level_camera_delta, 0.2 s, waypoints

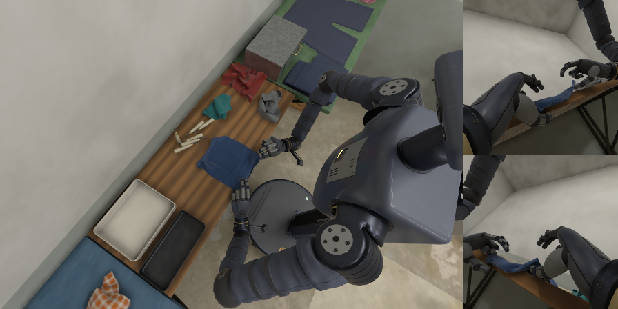R 178 832 336, -90 18 -40, -16 -98 -7, 50, tips 15 15 125, 24 79 125, 6 80 125, -10 40 67, -21 39 59. L 105 877 218, -7 18 98, 1 98 -17, 59, tips 15 -10 124, 24 -84 125, 7 -84 125, -10 -40 66, -20 -39 58. Base. Camera 876, 6 92 38, 100 -7 0

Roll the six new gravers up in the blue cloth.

R498502502500500501496t500501499i500498500m500498500r500500500l500500500 L500496502500501500499t500500500i500500500m500500500r500500500l499500503 B500500499
